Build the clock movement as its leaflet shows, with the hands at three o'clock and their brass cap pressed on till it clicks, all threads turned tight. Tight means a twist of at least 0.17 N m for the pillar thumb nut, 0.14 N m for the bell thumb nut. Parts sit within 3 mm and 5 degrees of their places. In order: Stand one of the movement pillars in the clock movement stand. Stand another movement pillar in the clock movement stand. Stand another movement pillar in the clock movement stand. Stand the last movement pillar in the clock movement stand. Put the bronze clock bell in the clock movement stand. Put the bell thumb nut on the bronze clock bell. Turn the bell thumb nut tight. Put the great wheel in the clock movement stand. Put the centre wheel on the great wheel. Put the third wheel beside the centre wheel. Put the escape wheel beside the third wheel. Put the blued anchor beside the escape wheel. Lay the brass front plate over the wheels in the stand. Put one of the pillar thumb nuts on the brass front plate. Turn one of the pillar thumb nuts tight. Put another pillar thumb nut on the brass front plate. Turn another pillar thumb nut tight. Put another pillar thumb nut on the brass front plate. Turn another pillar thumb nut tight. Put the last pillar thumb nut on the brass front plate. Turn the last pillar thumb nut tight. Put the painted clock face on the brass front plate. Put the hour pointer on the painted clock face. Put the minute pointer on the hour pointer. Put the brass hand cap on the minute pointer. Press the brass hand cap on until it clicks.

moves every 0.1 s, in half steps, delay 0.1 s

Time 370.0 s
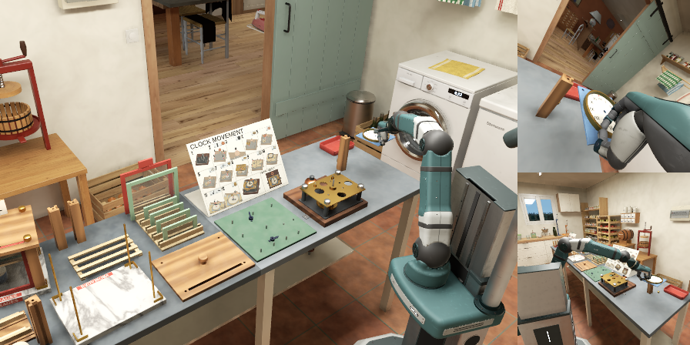C532 R640745714499598520498480598000t517538606i519552608m507545563e647678590

R507524412
R507526412
R508526413497502500500
R508524418
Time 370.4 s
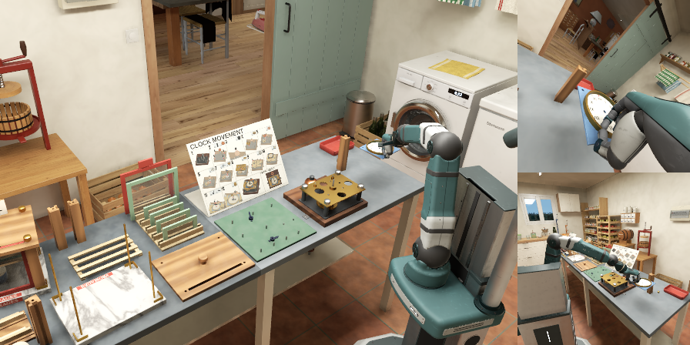C532 R641750696500598520498480598000t517538606i519552608m507545563e648672575

R507520428
R505516444500500500500
R504510462
R502504481
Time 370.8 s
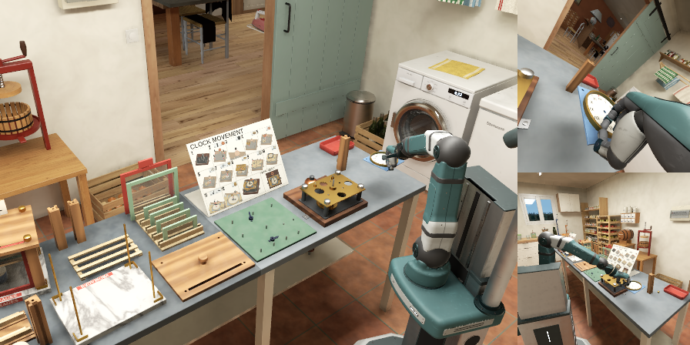C532 R643755681500598520499480598000t517538606i519552608m507545563e648670564

R500502493
hold
hold
hold
